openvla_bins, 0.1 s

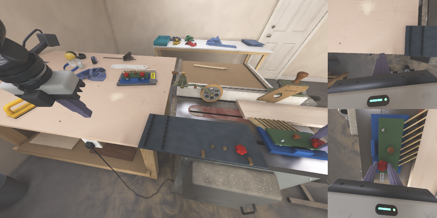R 626 134 438, -1 72 70, 27 -67 69, 38. L -260 14 369, 0 47 88, 100 -1 0, 0. Base. Head 0 44. Camera 1381, 0 -72 -69

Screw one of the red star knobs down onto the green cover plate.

128 128 128 128 160 158 56 128 128 128 128 128 128 1 128 128 128 128 128
